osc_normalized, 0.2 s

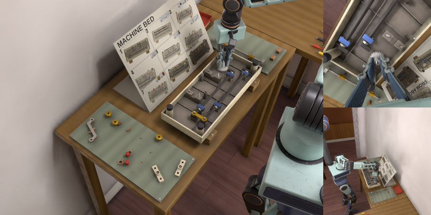R 351 -339 76, 1 0 -100, 78 62 0, 16. Base. Camera 160 663 1093, 25 -56 -79, -92 -40 -1

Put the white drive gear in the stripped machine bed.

[0.000, 0.000, -0.003, 0.000, 0.000, 0.000, 0.58, 0.000, 0.000, 0.000]
